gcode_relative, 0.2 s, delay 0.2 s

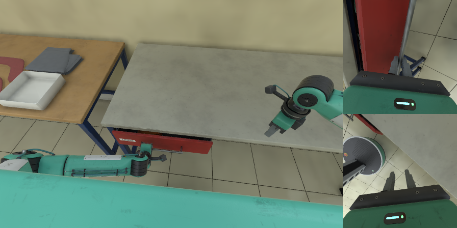R 446 -341 964, 0 0 -100, 75 -66 0, 29. L 439 151 690, 66 -3 -76, -75 2 -66, 12. Base. Head 6 54. Camera 125 6 1470, 58 6 -81, 10 -100 0

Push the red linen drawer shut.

T2 G91 G1 X3.1 Y-0.2 Z1.0 A0.0 B0.0 C0.0 S5.8
